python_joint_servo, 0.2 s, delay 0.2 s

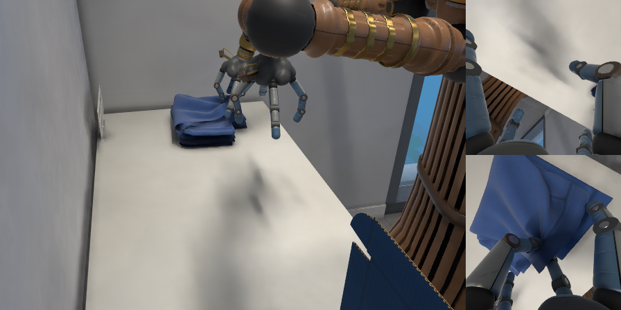R joints 75 80 -99 122 64 -75 -134, 631 -370 109, 31 3 -95, -95 -7 -31, 0, tips 0 -18 177, 115 0 177, 1 2 179, -116 0 177. L joints 34 102 -92 129 -82 80 103, 481 41 239, 0 0 -100, 99 15 0, 140, tips 0 80 179, 146 0 157, 0 -79 179, -144 0 159. Torso joints 294. Base. Camera 482 1159 740, 7 -87 -49, -100 -9 1
right.servo_j([1.307, 1.396, -1.731, 2.124, 1.115, -1.302, -2.341])
right.gripper.move(0.000)
right.move_thumb(0.000, -0.018, 0.177)
right.move_index(0.115, 0.000, 0.177)
right.move_middle(0.001, 0.002, 0.179)
right.move_ring(-0.116, 0.000, 0.177)
left.servo_j([0.596, 1.787, -1.612, 2.256, -1.427, 1.405, 1.790])
left.gripper.move(0.140)
left.move_thumb(0.000, 0.080, 0.179)
left.move_index(0.146, 0.000, 0.157)
left.move_middle(0.000, -0.079, 0.179)
left.move_ring(-0.144, 0.000, 0.159)
torso.move(0.294)
base.move(0.000, 0.000, 0.000)

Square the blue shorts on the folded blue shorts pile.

right.servo_j([1.348, 1.376, -1.751, 2.167, 1.037, -1.271, -2.320])
right.move_thumb(0.000, 0.008, 0.160)
right.move_index(0.116, 0.000, 0.177)
right.move_middle(0.000, -0.039, 0.144)
right.move_ring(-0.115, 0.000, 0.177)
left.servo_j([0.596, 1.788, -1.611, 2.256, -1.427, 1.405, 1.791])
left.move_ring(-0.146, 0.000, 0.158)
